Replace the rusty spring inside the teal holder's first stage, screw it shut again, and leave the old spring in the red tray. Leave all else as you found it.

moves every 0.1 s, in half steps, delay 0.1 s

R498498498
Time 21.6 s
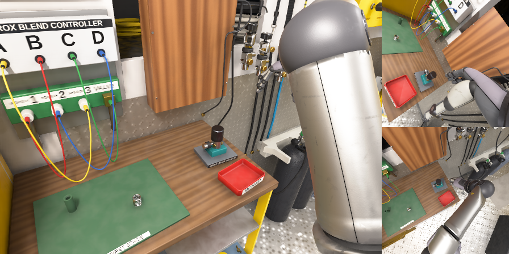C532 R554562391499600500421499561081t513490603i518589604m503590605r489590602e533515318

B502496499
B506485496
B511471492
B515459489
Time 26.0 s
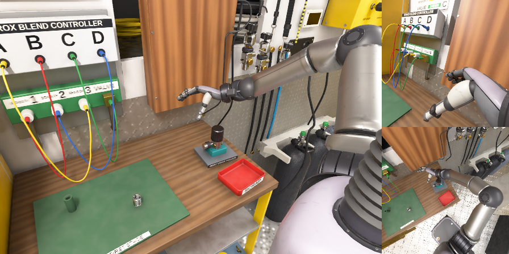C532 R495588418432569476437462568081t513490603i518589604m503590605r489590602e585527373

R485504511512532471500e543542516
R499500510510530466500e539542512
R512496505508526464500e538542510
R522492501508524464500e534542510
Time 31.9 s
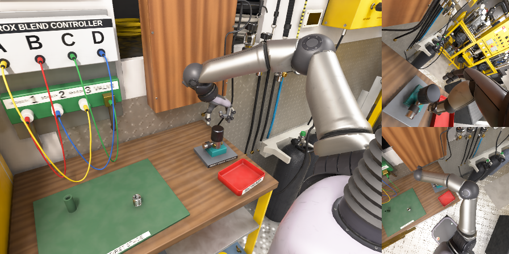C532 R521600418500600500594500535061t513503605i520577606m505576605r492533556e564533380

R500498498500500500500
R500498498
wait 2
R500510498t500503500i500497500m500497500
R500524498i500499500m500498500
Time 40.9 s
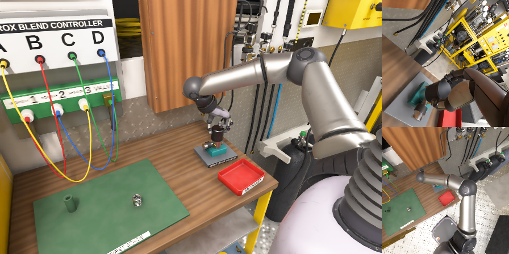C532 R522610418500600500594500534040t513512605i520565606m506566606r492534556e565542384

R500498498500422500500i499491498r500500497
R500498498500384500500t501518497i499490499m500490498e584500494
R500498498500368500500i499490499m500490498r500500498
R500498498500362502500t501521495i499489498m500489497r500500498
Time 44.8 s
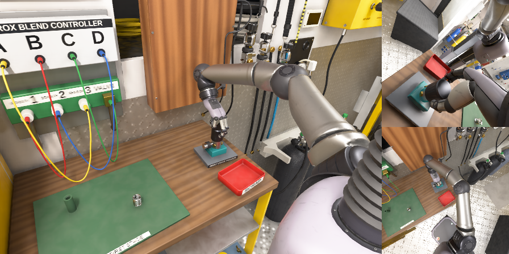C532 R521610418500600500537500407050t513508604i521570605m505570605r492535548e560553388

R502498496500638500500r500499505e602506499
R500496496500640502500r500499504
R500496496500640502500i499500500r500500503
R500496496500638502500
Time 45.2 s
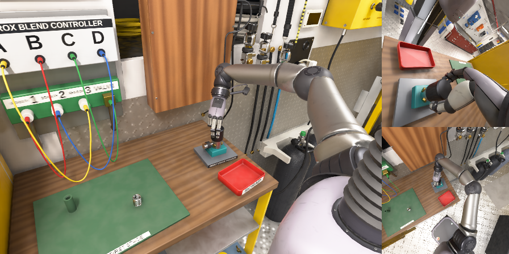C532 R522610418501600501458501409054t513506604i520572605m505572605r492534554e575554388

R500498496500638500500r500500501
R500498496500638500500e622552460
R496498496500636502500
R494498494502632504500
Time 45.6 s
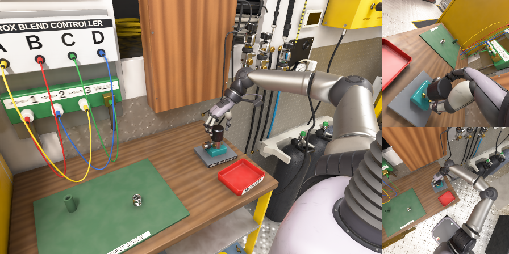C532 R523610418503600500405502470054t513506604i520572605m505572605r492534555e597557383

R492496496502630504500
R492496498502630504500
R494494500502634502500
R496496502504636502500
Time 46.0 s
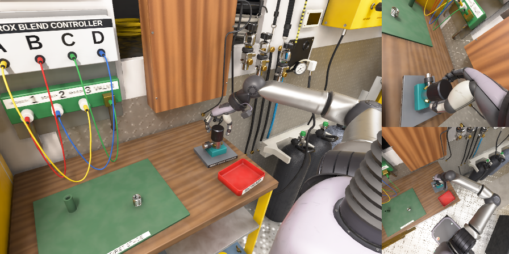C532 R522610417501600499407502536054t513506604i520572605m505572605r492534555e609571377

R498496502504638502500e465432520
R498496502504640502500
R496496500504640500500
R496496500504640500500
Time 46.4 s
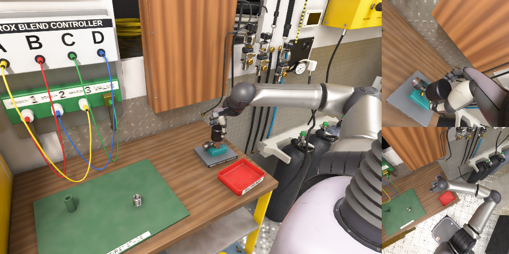C532 R522610418501600499472501596054t513506604i520572605m505572605r492534555e605563380

R496498500504640500500
R498498500504640500500
R498498498504638500500e377466512
R498498496502638500500
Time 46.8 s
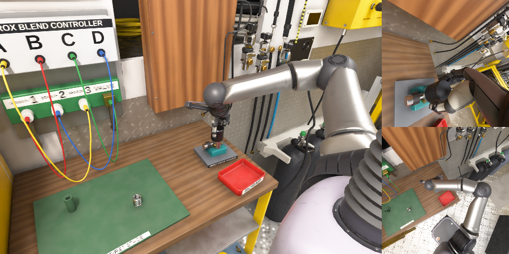C532 R522610418500600499553501585054t513506604i520572605m505572605r492534555e583545384

R496498496502624500500t500506500i500494500m500495500e402486501
R496496496500582500500
R498496498m500495500e462482492
Rt500504500i500495500m500495500e482484491
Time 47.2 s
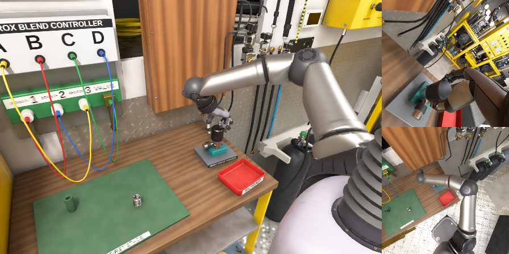C532 R521610418500600500592500538046t513510604i520568605m505569605r492534555e566542385

Rt500504500i501500500m500495500
Rt500504500i500501500m500495500
Rt500502500i500499500m500499500
R500498496502498500500t500510499i499494500m500495499r500500499
R500498498502484500500t501518497i499490499m500491497r500500497
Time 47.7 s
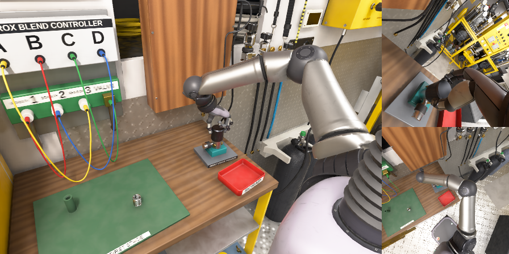C532 R521610418500600499594501534041t513513604i520567605m505566606r492534555e564540384

R500498498500444500500t501521495i499489498m500489496
R500498498500402500500t501522495i499488498m500488497
R500498498500374500500r500500498e596500493
R500498498500364500500r500500498
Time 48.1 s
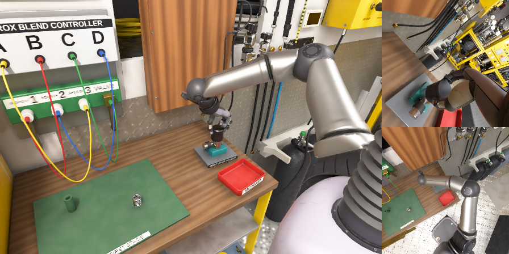C532 R521610418500600500586500550037t513514604i520565605m505565605r492534553e569539383

R500498498500362500500r500500498e634552495
R500498498500362500500
R498500496500360500500i499490498r500500498e639626487
R496500496500360500500e621662482
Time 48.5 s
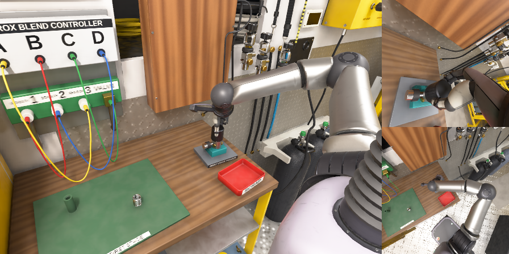C532 R522610418500600499524501597037t513514605i520564605m505563605r492534550e591545381

R498500496500360500500
R500500498500362500500r500501499
R500500498500364502500
R500500498500366502500
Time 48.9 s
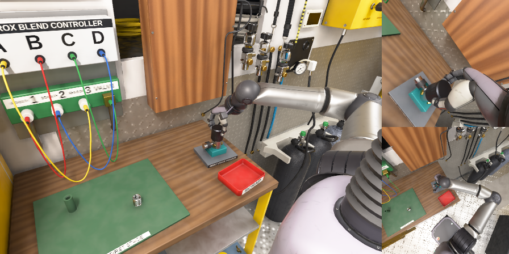C532 R521610418501600499444501583037t513514605i520564605m505564605r492534549e608568378

R502500498498368502500
R502500500498368502500r500501499e459440524
R502500500498366502500
R500500500498364502500
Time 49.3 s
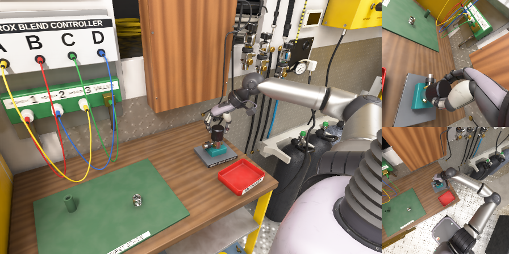C532 R522610418502600500401501517037t513515604i520564605m505564605r492535548e607567379

R498498500498362502500
R498498498496360502500
R496498498496360502500
R496500498496360500500
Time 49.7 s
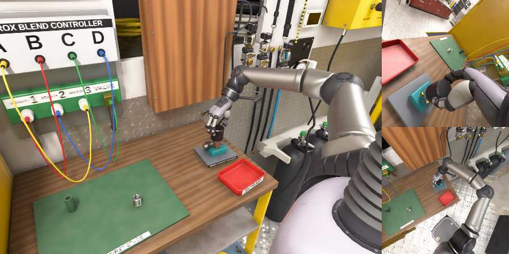C532 R522609418501600501426501433037t513515604i520565605m505565606r492536547e589555385

R496498496498360500500
R498498496498360498500
R498498496498360498500
R498498496498368498500
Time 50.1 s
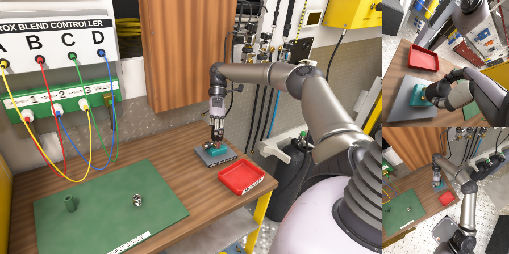C532 R522610418499600501490501401037t513515604i520565605m505565606r492536547e568553389

R498498496498408498500
R498498496498450498500
hold
R500498496500496500500t500515497i499492499m500491498r500501499
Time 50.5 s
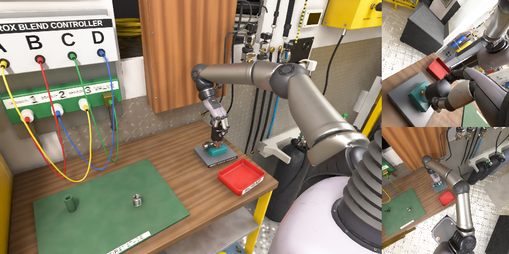C532 R521610418500600500557500418037t514515605i520565605m505564606r492536547e559552388

hold
Rt499515497
Rt500508499i500496500m500496499
Rt500501500i500501500m500501500r500499501
R498498498500502500500t500499500i500502500m500502500
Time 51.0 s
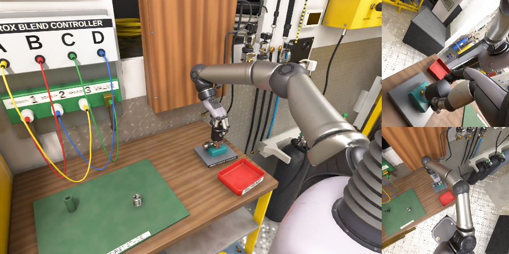C532 R522609418500600500558500419038t514514605i520565605m505564606r492536546e559552388

R498498498500504500500t500498500i500503500m500503500
R500500498500528500500t500497500i500504500m500504500e512512505
R500500496502570500500t500492500i500507500m500507500r500499502
R502500498502608500500t499494500i500505500m500505500r500499504
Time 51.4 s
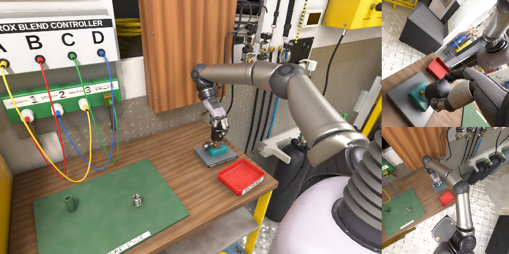C532 R521610418500600500550500414045t514511605i520569605m505568606r492535547e559552388

R502498498500630500500i500502500r500498505
R502498498500638500500r500499505
R500496496500640500500t499500500r500500504
R500496496500640500500r500500503
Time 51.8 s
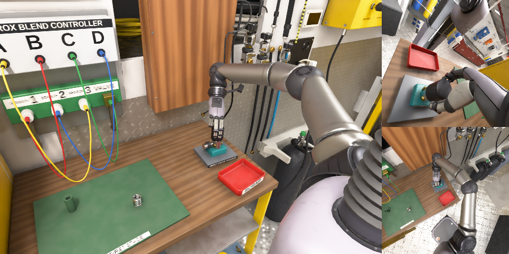C532 R521610418500600501488501401054t513506605i520572605m505572606r492534552e570554389

R500496496500638502500e634520473
R500498496500638502500
R500498496500638502500
R496498496500636502500
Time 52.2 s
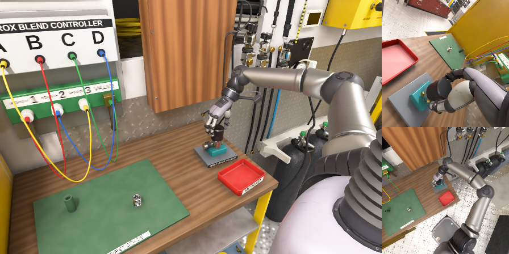C532 R522610418502600501413502451054t513506605i520572605m505572606r492534555e592556384

R492498494500632502500
R490496495502630504500
R492496498502630504500
R496496500504634502500
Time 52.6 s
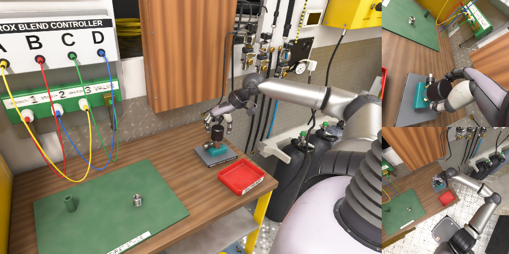C532 R522610417502600499404502527054t513506605i520572605m505572606r492534555e608568378

R498494502504636502500
R498496502504638502500e465434520
R498496502504640502500
R496498500504640502500
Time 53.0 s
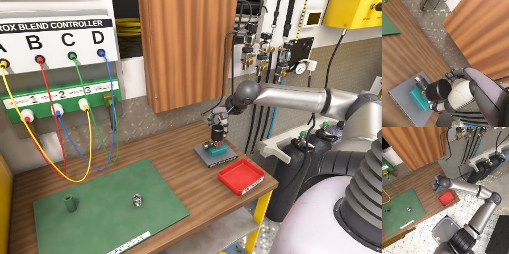C532 R522610418501600499453501588054t513506605i520572605m505572606r492534555e607567378

R496496500504640500500
R496496500504640500500
R496498500502640500500
R496498498502638500500e375466514
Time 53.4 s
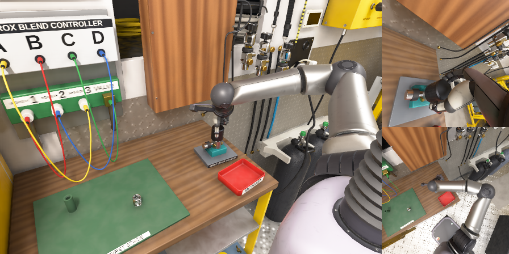C532 R522610418500600499534501594054t513506605i520572605m505572606r492534555e589548383

R498498498502638500500
R498498496502624498500t500504500i499495500m500495500e402486501
R498498496502582498500e432482495
Rt500504500i500495500m500495500
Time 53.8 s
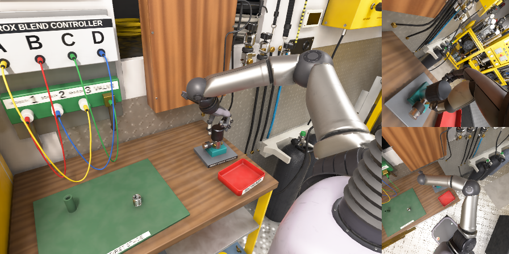C532 R522610418500600499590500543050t513508605i520570605m505570606r492534555e569543385

Rt500504500i500495500m500494500e484484491
Rt500504500i500495500m500494500
Rt500504500i500495500m500494500
R498498498500498500500t500504500i500500499m500499500
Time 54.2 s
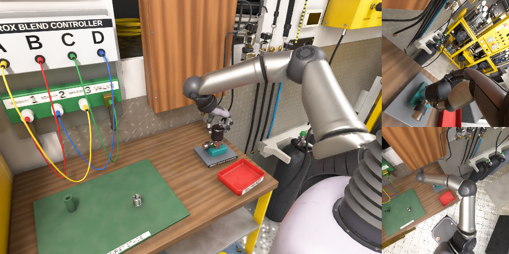C532 R522610418500600500594500534041t513512605i520565606m505565606r492534555e564540384

Rt500505499i500497499m500496498
R498498498500484500500t501513498i499493499m500492497r500500498
R498498498500444500500t501520495i499488498m500488496
R500496498500404502500t501520496r500500497
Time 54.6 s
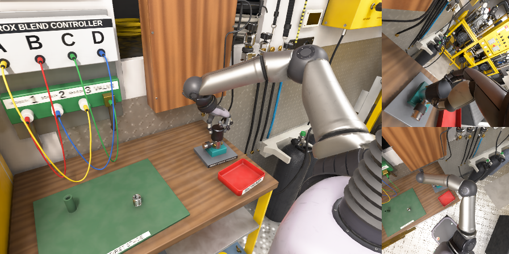C532 R522610418500600500592500539038t513514604i520565605m505564605r492534554e565540384

R500496498500378502500t501521496i499488498m500487497e594498493
R498496498500368500500r500500498e614520494
R498496498500366500500t502521495r500500498e630550495
R498498496500364500500t502522495m499489497r500500498
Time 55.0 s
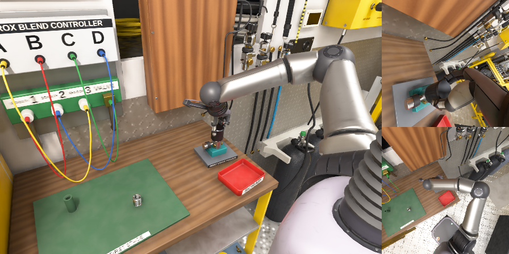C532 R522610418500600500545500589037t512513605i520563605m505563605r492534552e578539382

R498498496500364500500e637610485
R496498494500364500500r500500498e619648482
R496498494500364500500
R500498496500366500500
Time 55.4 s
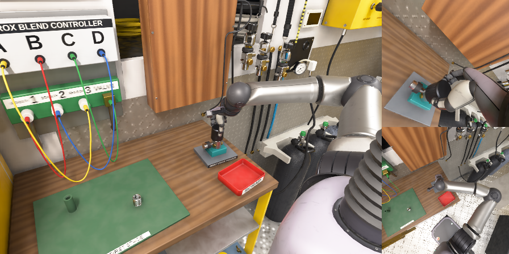C532 R521610418500600499476501597037t514514605i520563605m504563606r492534550e601556380

R500498496500368500500t500521495r500501499
R500498496500368502500
R500500498498370502500
R502500498498370502500r500501499e469448520
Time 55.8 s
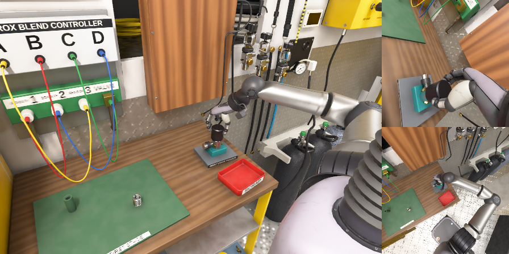C532 R521609418501600500409501542037t513514604i520563605m504563606r492534548e609572377

R502500498498368500500
R500498498498366500500
R500498500498364502500
R498498498498364502500i498488498r499501499
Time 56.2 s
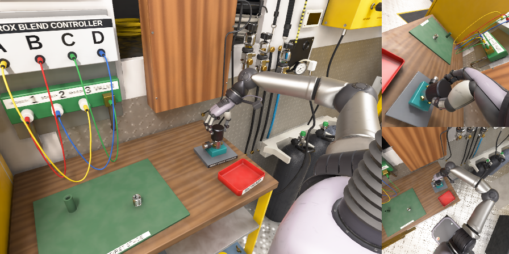C532 R522609418501600500406501466037t513515604i520564605m504564606r492535547e601561381

R498496498498362502500
R498496498498362500500
R498494498498362500500
R498494498498364498500
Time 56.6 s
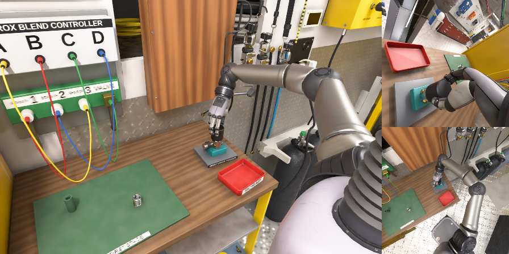C532 R522609418499600501460500408037t513515604i520564605m504564606r491536547e581554387

R496494496498364498500
R496494496498370496500t500520496i499487498m501487496
R496494496498408496500
R498494496500452498500
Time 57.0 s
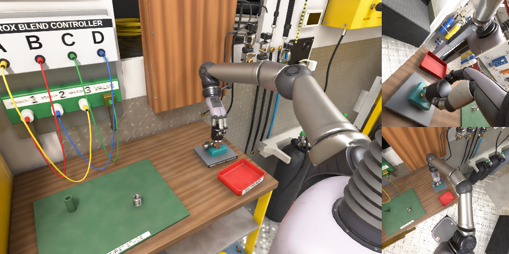C532 R522609418499600500536500407037t513514604i520564605m504564606r491536547e563553388

hold
Rt500515497i498493499m501492498
hold
R498496496500500498500t501516497
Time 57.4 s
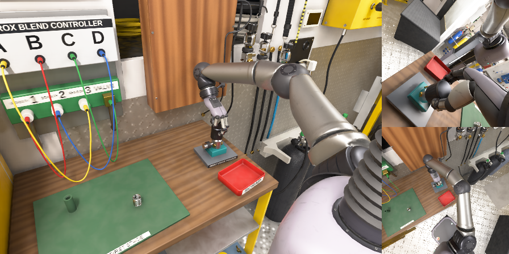C532 R522609418499600500548500412037t512513605i520563606m505563605r491536547e560552388

hold
hold
R500492498500516500500
R500486498500538500500t502518497i499492498
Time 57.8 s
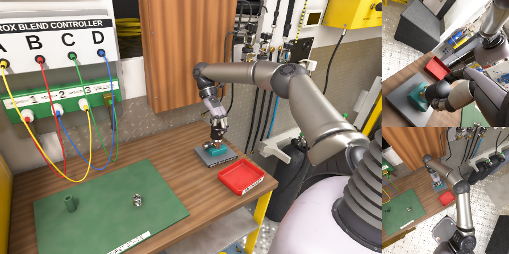C532 R521608418500600500548500412038t511513604i519563606m506563606r491536547e560552388

R500482498502568500500
R502482498502592500500i499491498m500491497e556504505
R502482498502610500500t502519496
R502482498500618500500t502520496i499489498m499491497
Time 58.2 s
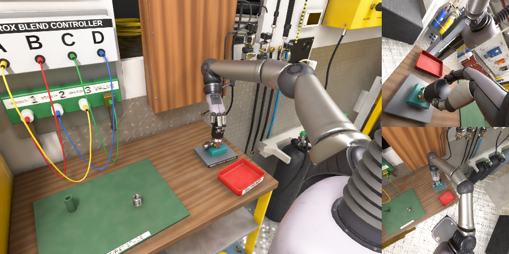C532 R521606418500600501516500401037t512513604i519563605m506562605r491536547e564552388

R500480496500620502500t503522495i499488498
R498480496500620502500
R498480496500620502500
R500480496500620502500
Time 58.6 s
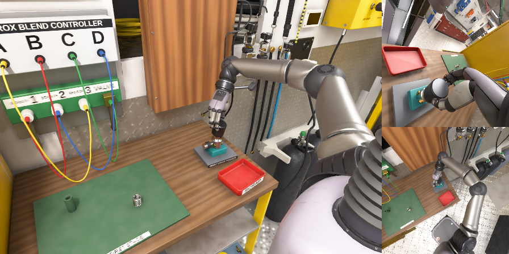C532 R522604418501600501448501414035t512514604i520564605m505560605r491536547e581552387

R500482496500622502500
R496480494500620502500e596552467
R481470487500618502500e569560475
R463460478500610502500e543548484
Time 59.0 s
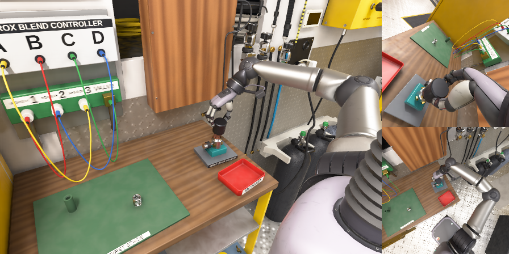C532 R522601418501600501402501478035t512514604i520564606m505560605r491536547e600557381

R434464463500588502500e506508498
R409480447500562502500e474462509
R395510439500540502500
R395538437500526502500
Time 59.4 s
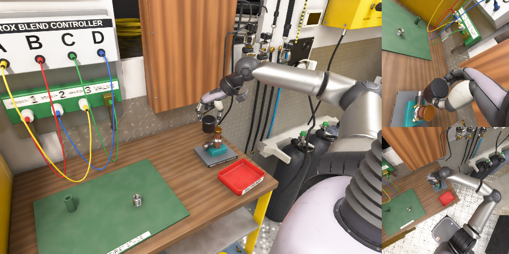C532 R510596412501600500404500527035t512514604i520564606m505560605r491536547e603559380

R415572446500516502500
R434598459500510502500
R459616472498506500500
R475620481498504500500
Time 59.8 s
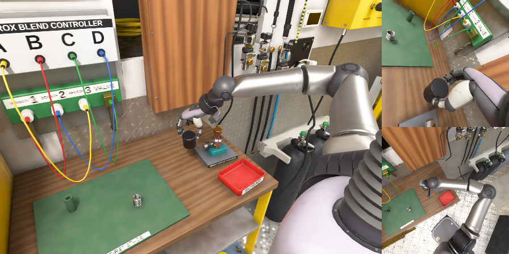C532 R497606404500600501407500536035t512514604i520564606m505560605r491536547e591550383

R489606489
R496586494
R500560496i498486497m501494499
R500538498
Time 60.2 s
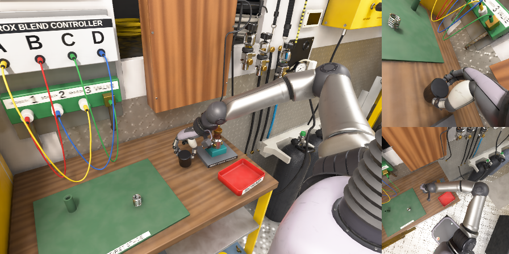C532 R493626402500600500408500538035t512514604i520564606m505560605r491536547e583551386

R500520498
hold
hold
hold
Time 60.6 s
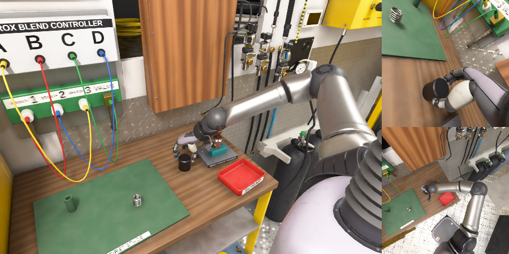C532 R493629402499600500408499538035t512514604i520564605m506561605r491536547e582552387

hold
R498498498500500500500
hold
hold
hold
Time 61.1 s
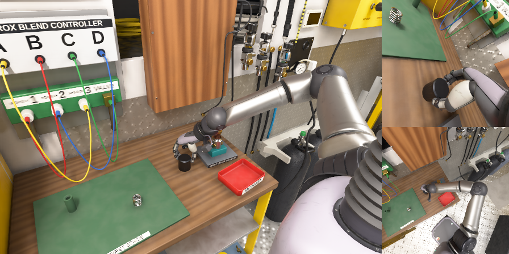C532 R493629402499600500408499538035t512514604i520564605m506561605r491536547e582552387

R498498498
hold
hold
hold
Rt504521495m500493498
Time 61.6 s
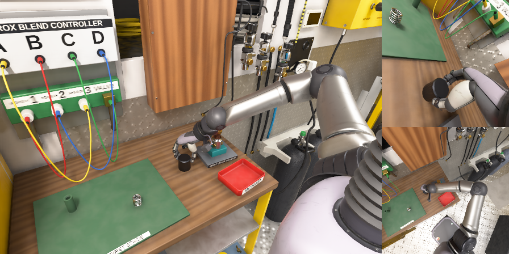C532 R493629402499600500408499538035t512514604i520564605m506561605r491536547e582552387

hold
hold
hold
hold
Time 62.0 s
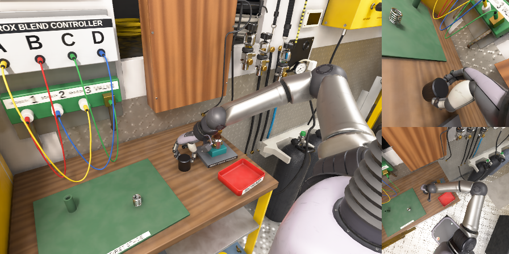C532 R493629402499600500408499538035t513514604i520564605m506560605r491536547e582552387

R500500498t501513498i499492499m500496499
R500504498t500502500i500499500m500499500
R502506498t500499500i500501500m500501500
R502506498500500498500t500498500i500503500m500503500
Rt500497500i500504500m500504500
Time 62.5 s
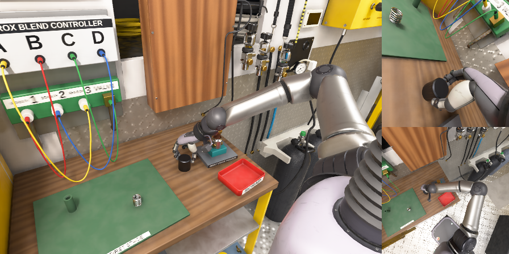C532 R493629402499600500408499538038t513513605i520565605m505561606r491536547e582552387

Rt500494500i500506500m500509500r500499501
Rt500492500i500509500m500512500r500499504
Rt500494500i500505500m500509500r500499505
Rr500500505
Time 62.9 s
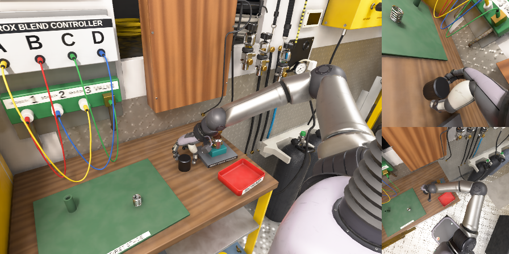C532 R494630402500600499408500538050t513508605i520572606m505570606r491535548e582552387

Rr501499504
Rr501499504
hold
R498492498
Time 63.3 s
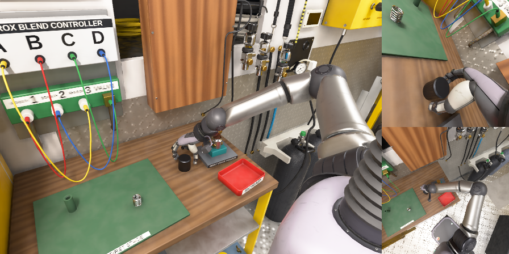C532 R494630402500600500408500538057t513504605i520574606m506574606r491535553e582552387

R498472498
R500446498
R502418500500502500500
R508398504500506500500
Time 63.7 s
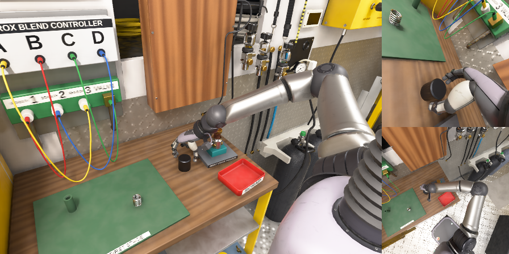C532 R493627402500600500408500538057t513504604i520574606m506574606r492534555e583551386

R520388509500510500500e547486480
R537392518500518500500t500505500i500496500m500495500e557496479
R558406531500526500500e567516479
R574428540500534498500t500505500i500496500m500495500e571536482
